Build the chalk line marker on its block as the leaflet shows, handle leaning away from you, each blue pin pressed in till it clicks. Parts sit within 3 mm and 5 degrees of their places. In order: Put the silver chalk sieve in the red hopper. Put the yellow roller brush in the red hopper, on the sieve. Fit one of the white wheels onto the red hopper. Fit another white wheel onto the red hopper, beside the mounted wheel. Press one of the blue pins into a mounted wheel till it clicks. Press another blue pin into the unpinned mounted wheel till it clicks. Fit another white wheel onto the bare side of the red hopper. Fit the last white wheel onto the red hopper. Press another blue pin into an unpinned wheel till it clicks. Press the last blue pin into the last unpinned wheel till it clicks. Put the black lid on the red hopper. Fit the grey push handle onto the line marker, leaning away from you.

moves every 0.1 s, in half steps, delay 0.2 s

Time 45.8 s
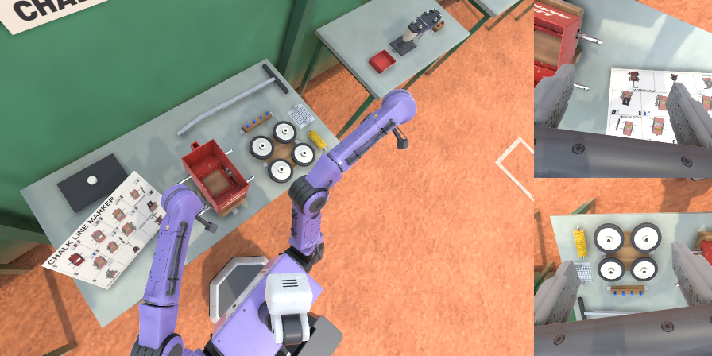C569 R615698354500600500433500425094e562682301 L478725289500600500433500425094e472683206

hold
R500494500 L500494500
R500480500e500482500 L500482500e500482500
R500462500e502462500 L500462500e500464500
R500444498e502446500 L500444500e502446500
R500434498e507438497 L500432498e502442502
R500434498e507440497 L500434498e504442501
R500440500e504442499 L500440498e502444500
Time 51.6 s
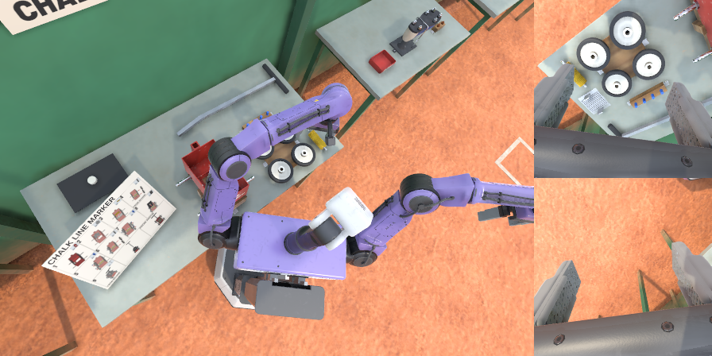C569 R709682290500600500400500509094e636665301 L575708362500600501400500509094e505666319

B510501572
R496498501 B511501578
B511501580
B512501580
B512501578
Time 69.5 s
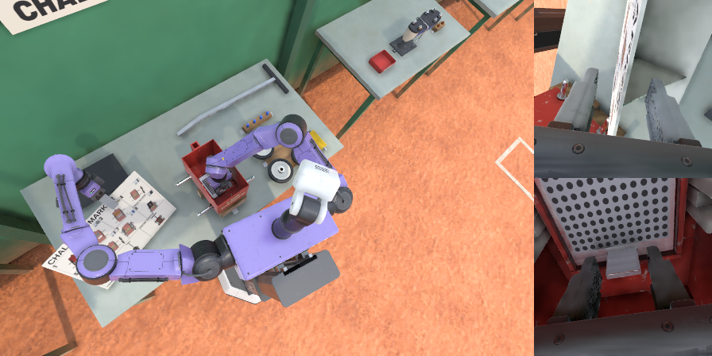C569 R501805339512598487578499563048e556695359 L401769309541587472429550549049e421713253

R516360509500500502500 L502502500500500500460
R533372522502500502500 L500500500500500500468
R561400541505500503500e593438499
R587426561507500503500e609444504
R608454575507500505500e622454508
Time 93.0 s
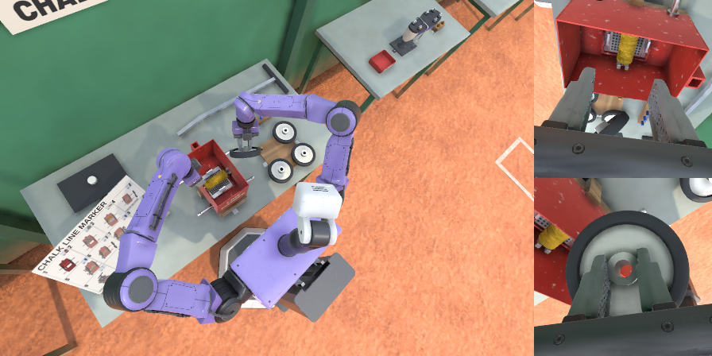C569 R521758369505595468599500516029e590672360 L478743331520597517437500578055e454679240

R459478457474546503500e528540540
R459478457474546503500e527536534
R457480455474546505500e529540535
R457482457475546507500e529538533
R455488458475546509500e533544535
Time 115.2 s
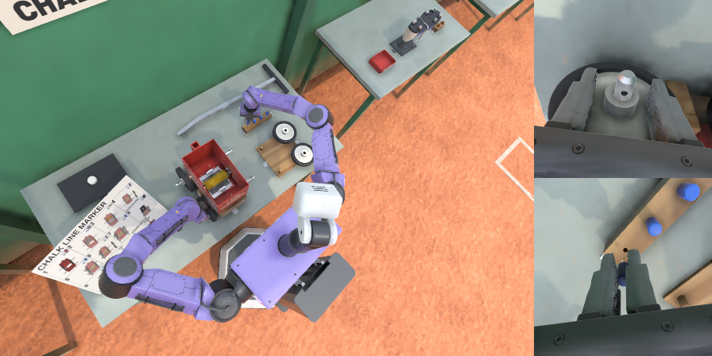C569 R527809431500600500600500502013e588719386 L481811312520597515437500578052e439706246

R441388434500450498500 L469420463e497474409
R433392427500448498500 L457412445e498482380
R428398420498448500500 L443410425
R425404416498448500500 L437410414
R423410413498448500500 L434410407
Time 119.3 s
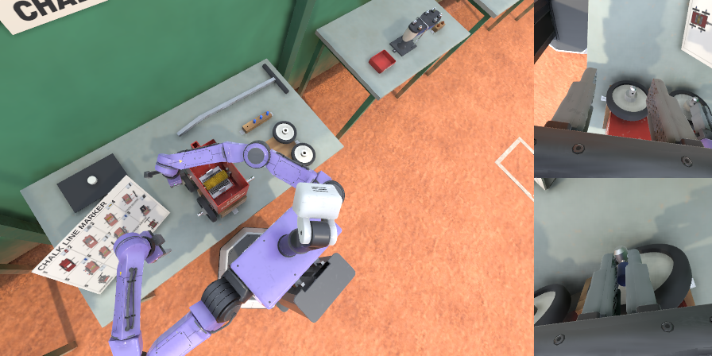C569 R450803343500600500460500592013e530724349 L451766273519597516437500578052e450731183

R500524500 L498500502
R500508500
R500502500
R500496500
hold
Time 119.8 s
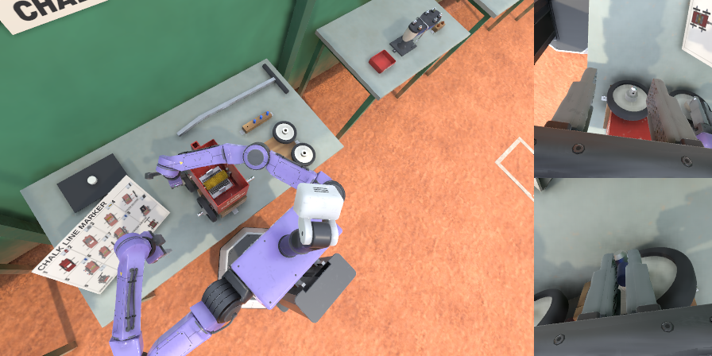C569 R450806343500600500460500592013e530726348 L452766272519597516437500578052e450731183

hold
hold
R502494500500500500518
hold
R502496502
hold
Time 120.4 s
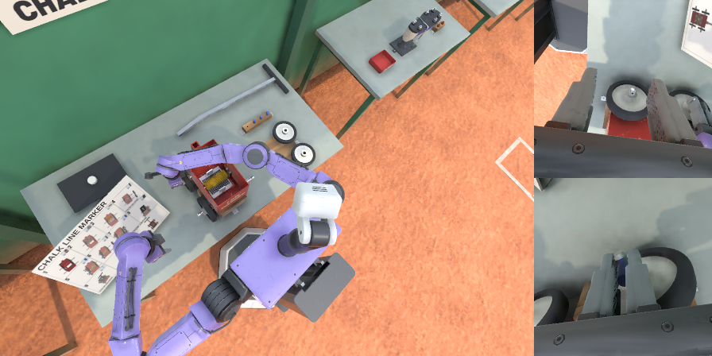C569 R450805343500600500460500592024e530725348 L451766273520597515437500578052e450731183

hold
hold
R500498500
R500490500
R500476500
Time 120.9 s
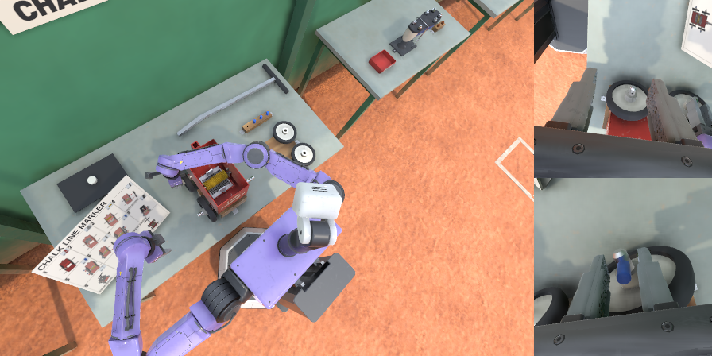C569 R450805343500600500460500592031e530725349 L451766273520597515437500578052e450731183

R500448500
R500422502500498500500
R501394506500496500500
R504376511500494500500
R515364524500492500500
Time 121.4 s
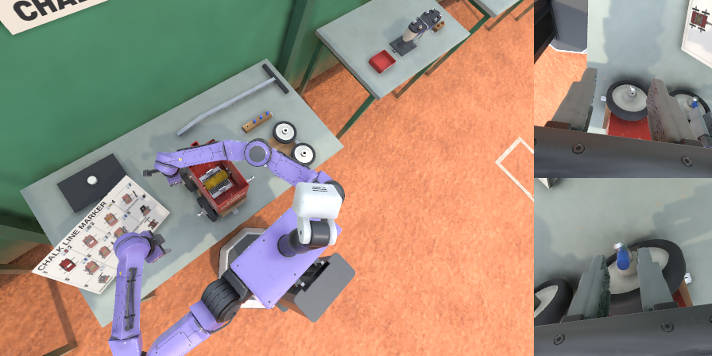C569 R450797343500600500459500591031e531721349 L451766273520597515437500578052e450731183

R527364538500490498500e534420518
R543376557500488498500e550418529
R561394574500488498500
R578420591500488500500
R590442601500488500500
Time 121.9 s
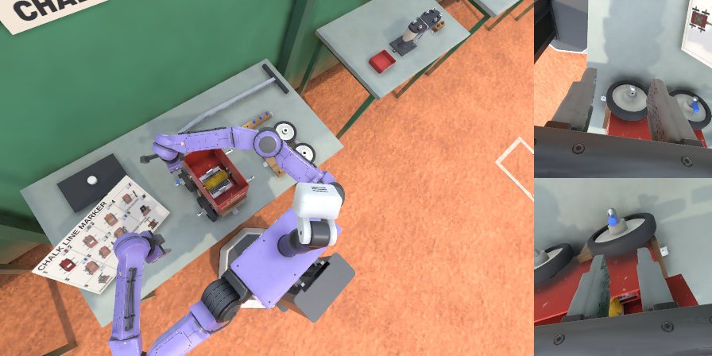C569 R455771350500600500454500589031e537706352 L451766273520597516437500578052e450731183

R598468610500488498500
R602490611500488498500
R605508613500488498500
R606524610500488498500
R606534610500488498500
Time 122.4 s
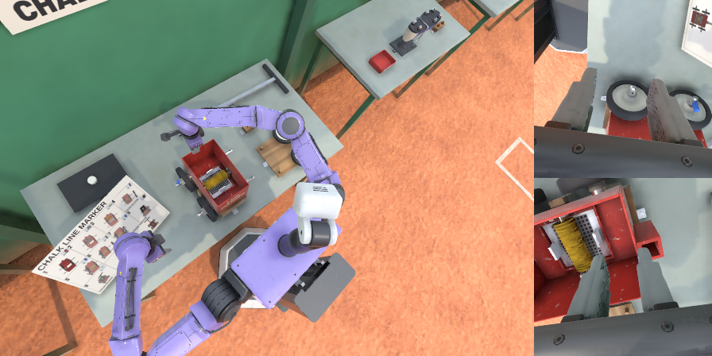C569 R470762368500600500447500585031e553696365 L451766273520597516437500578052e450731183

R605542606500488498500
R604548607500488500500
R601554603500488500500
R598560602500488500500
R598566600500488498500
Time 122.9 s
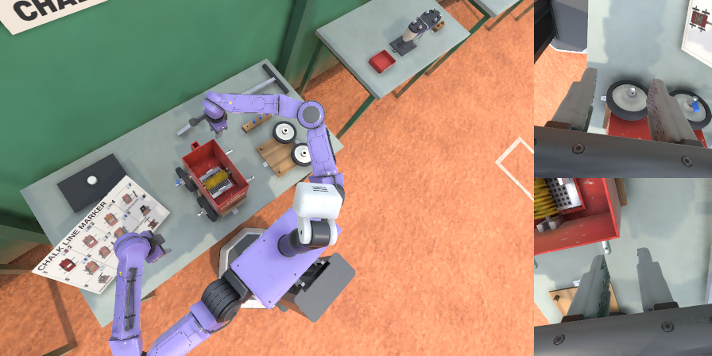C569 R493769391500600500440500580031e572697376 L451766273520597516437500578052e450731183

R596570598500488498500
R595574596500488500500
R593576594500488500500
R593580594502488500500
R591586593502488500500
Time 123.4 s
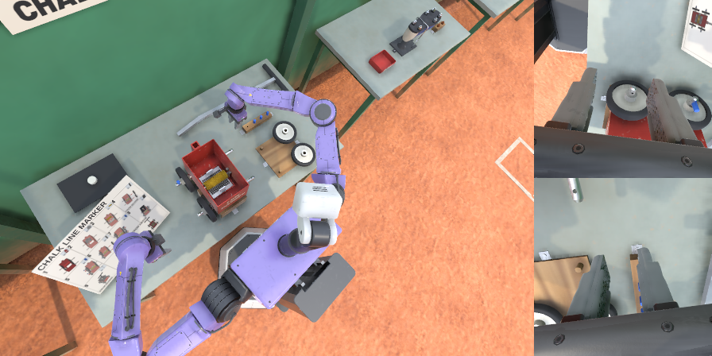C569 R512782411500600499433501574031e587704383 L451766273520597516437500578052e450731183

R586590590502488500500
R581592584500490500500
R573590576500490500500
R558574560500492500500
R543556543
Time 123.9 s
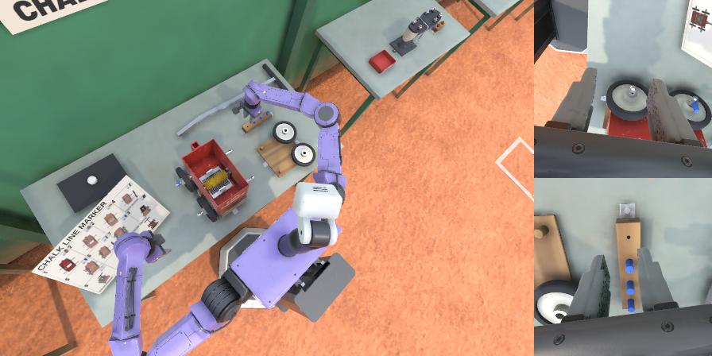C569 R529800429500600499427501569031e594713386 L451766273520597516437500578052e450731183

R523532524502496500500
hold
hold
hold
R498512498
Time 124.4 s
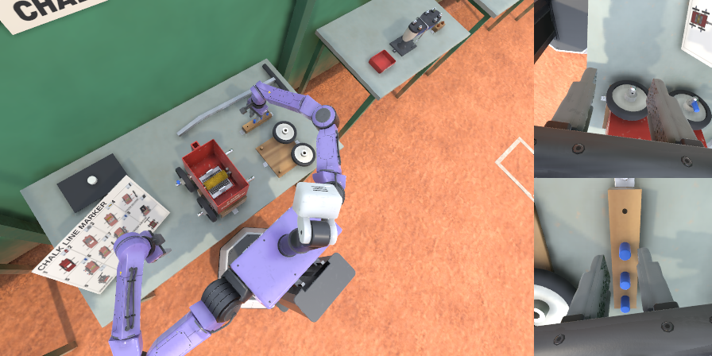C569 R536809436500600499425501566031e595720387 L451766273520597516437500578052e450731183

R496526499
R496546499
R498558498
R498554498
R500542498
hold
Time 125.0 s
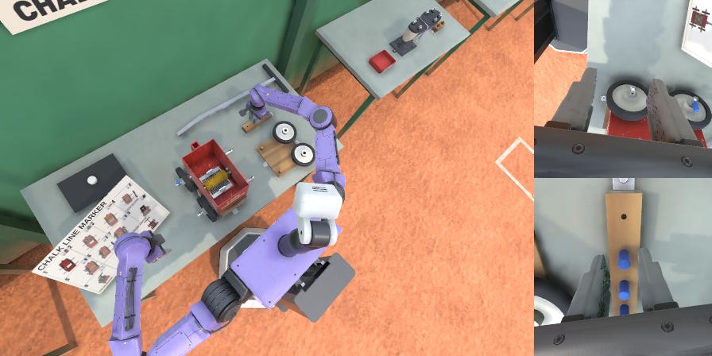C569 R536814436501600500425501566031e593723387 L451766273520597516437500578052e450731183

R500510500
hold
hold
hold
R500500500500500502470
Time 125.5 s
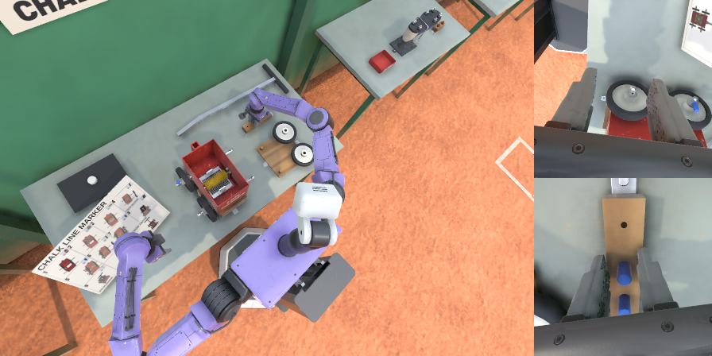C569 R536820436501600500425501566031e591726387 L451766273520597516437500578052e450731183

hold
hold
hold
hold
hold
R500494500
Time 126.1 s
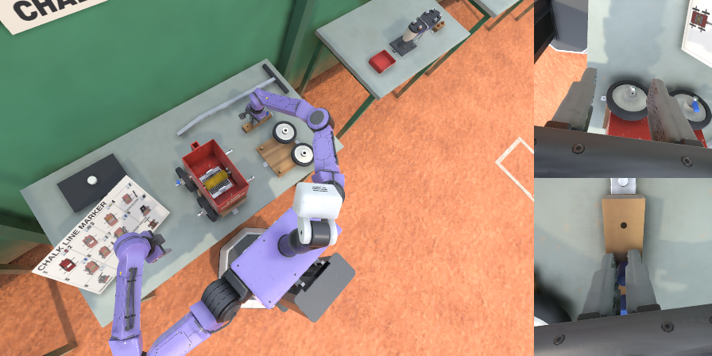C569 R536820436500600500425500566013e592726387 L451766273520597515437500578052e450731183

R500484500
R500466498
R499442496
R493420487500502500500
R487400472500504498500
R477392451500506498500
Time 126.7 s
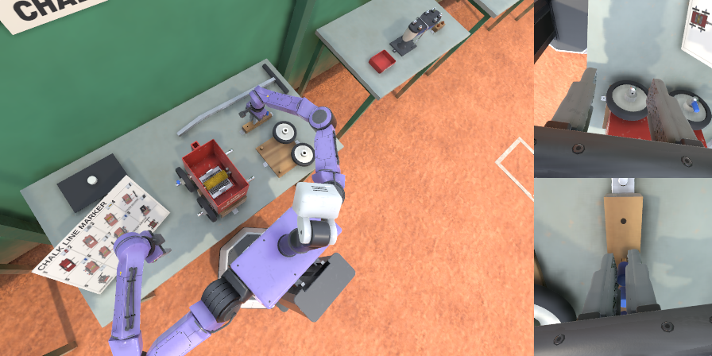C569 R535814435500600500425500566013e593723387 L451766273520597515437500578052e450731183

R467386433500508498500e520430486
R458388418500510500500
R454392409500510500500
R449398402498510500500
R446404396498510498500
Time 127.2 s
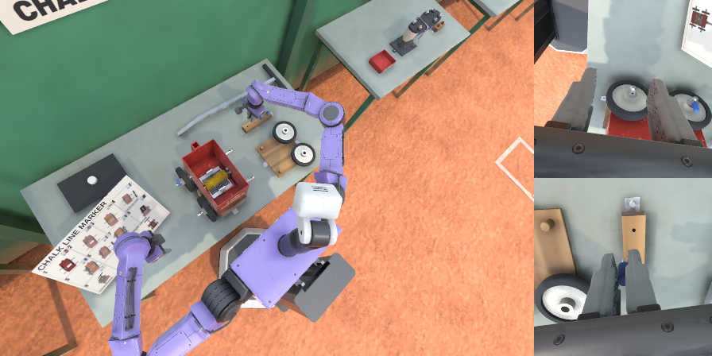C569 R530793425500600501428499570013e598711385 L451766273520597515437500578052e450731183

R441412393498512498500
R438418387500512498500
R438424386500512500500
R435428382500510500500
R435434380498510500500
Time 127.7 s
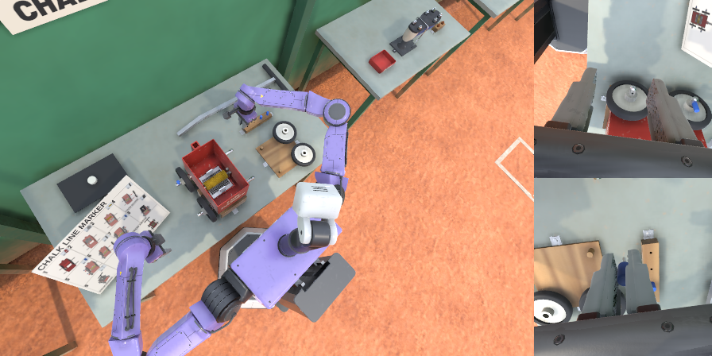C569 R519775404500600501434500575013e597701382 L451766273520597515437500578052e450731183

R434442378498510500500
R434448376498510500500
R434456374498510500500
R431462371498510500500
R431470371500510500500
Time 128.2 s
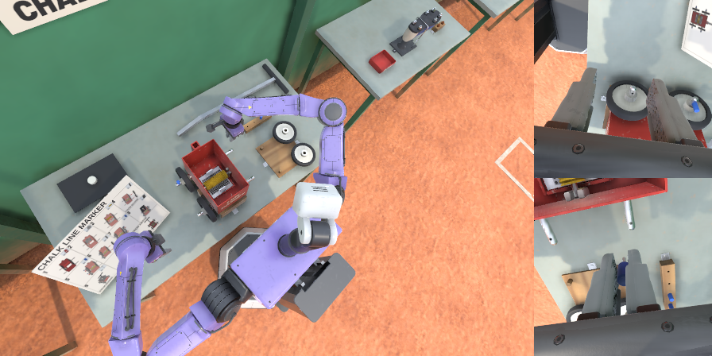C569 R506762380500600500439500579013e589693378 L451766273520597515437500578052e450731183

R432478368500510500500
R432488368500510500500
R434498366498510500500
R434510366498510502500
R438524367498510502500
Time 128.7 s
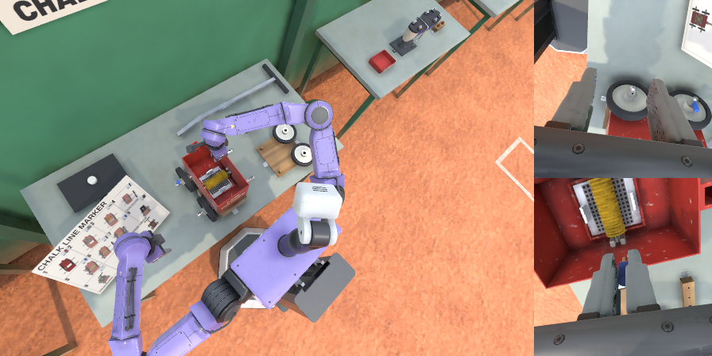C569 R492757355501600501445500583013e574688371 L451766273519597515437500578052e450731183

R441540371498510502500e411510450
R448556375498512502500
R454574385500510502500
R464594395500510502500
R475610409500510500500
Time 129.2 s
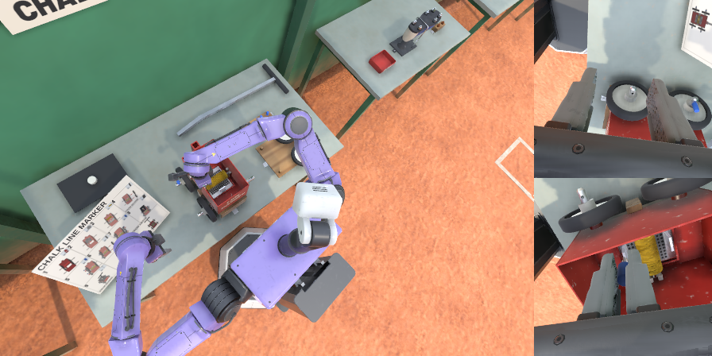C569 R480763329501600500451500587013e556689362 L451766273519597515437500578052e450731183

R486622427498510500500
R496626444498510502500
R503614461498508502500
R505590475500506502500
R506558487
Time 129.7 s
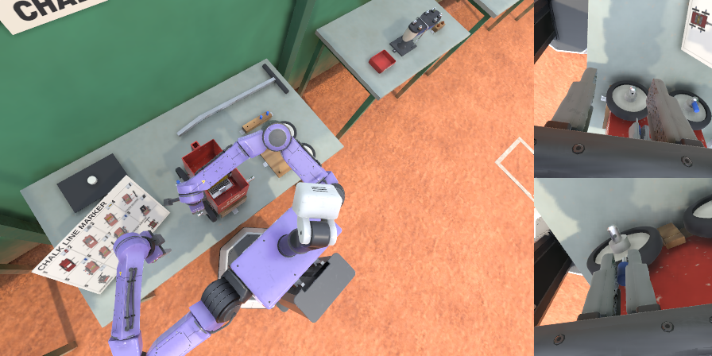C569 R476785312501600500457500590013e542698355 L451766273520597515437500578052e450731183

hold
R502512500500502500500
hold
hold
R500500500
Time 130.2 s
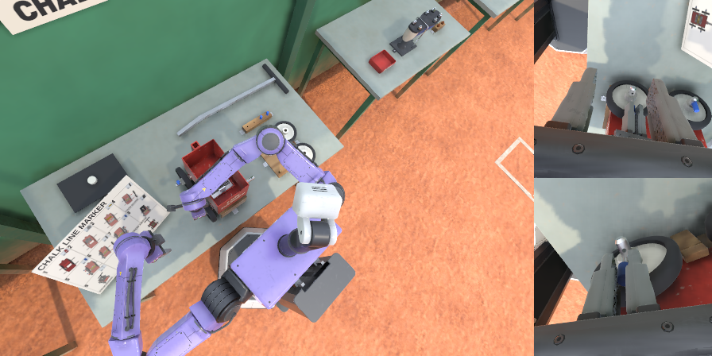C569 R477795310500600500460500591013e538704354 L451766273520597516437500578052e450731183

hold
R500506500
R500512500
R502524500
R502532500
R502538500
R500540502
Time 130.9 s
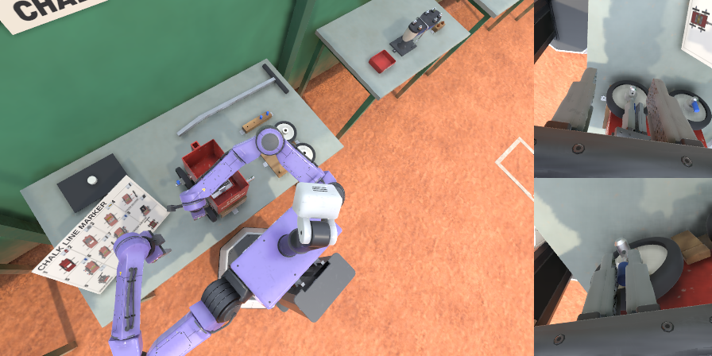C569 R477797310500600500460500592013e538705354 L451766273520597516437500578052e450731183

R500542502498500500500
R500542500
R500538500
R500532500e493514495
R500522500e497504496
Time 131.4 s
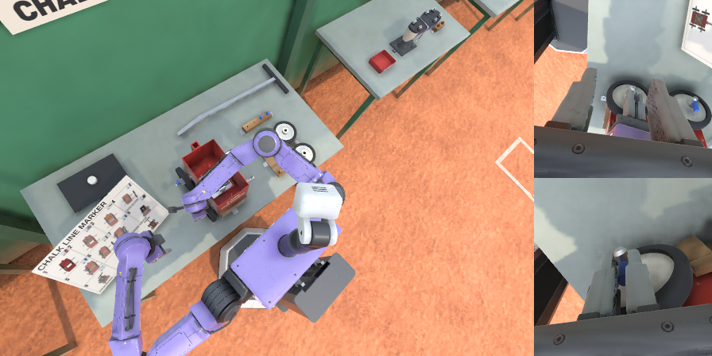C569 R477804310500600500460500592013e536710354 L451766273519597516437500578052e450731183

R500508500
R500502500
R500496500
hold
hold
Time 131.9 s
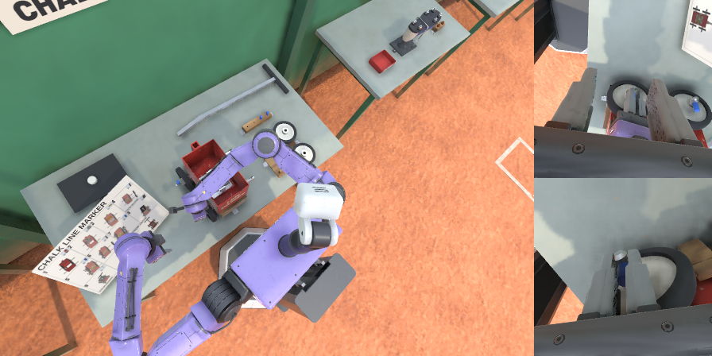C569 R477806310500600500460500592013e536710353 L451766273519597516437500578052e450731183

hold
R500496500500500500518
hold
hold
hold
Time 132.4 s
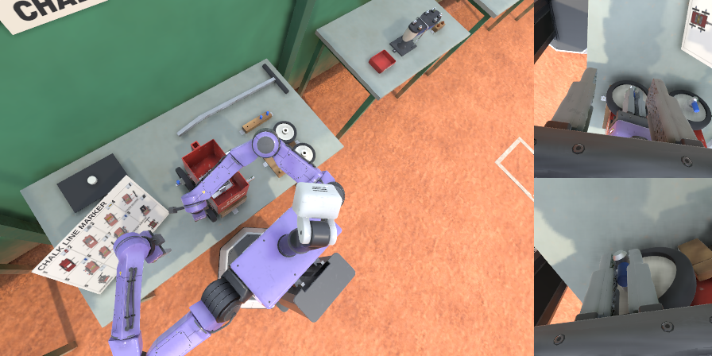C569 R477805310500600499460501592030e536710353 L451766273520597516437500578052e450731183

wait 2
R502498500
R502488500
R502476500
R500450502500502502500
R501426504500506502525
R502398510499514504500
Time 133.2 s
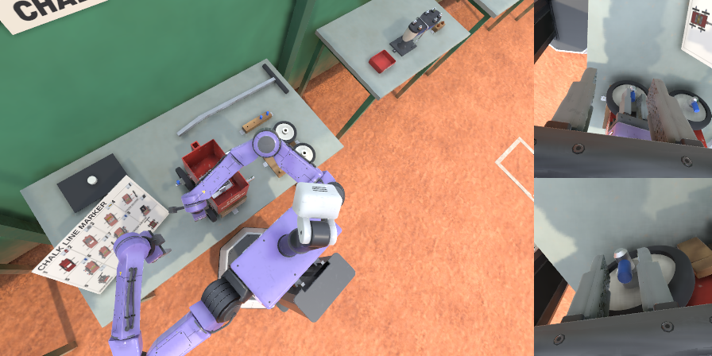C569 R477804310500600499460501592031e536709353 L451766273520597516437500578052e450731183

R505380515497524507500
R513370526498536509500
R521366537498544511500
R532370549498548513500
R542376559498550513500
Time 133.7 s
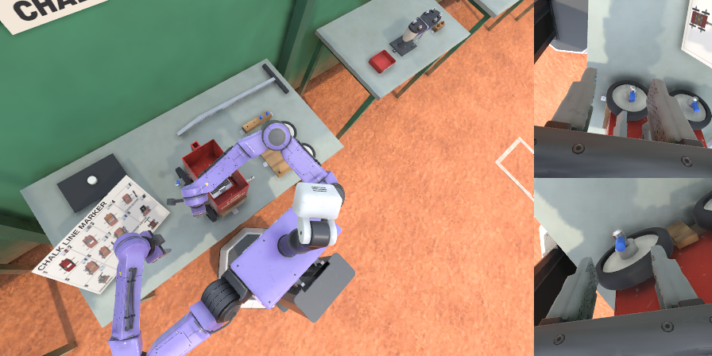C569 R477785312497600499470500595056e543698357 L451766273520597516437500578052e450731183

R552386574498550513500e611438538
R563398584498550513500
R573412594501550514500
R580424599503550514500
R585438606504550511500
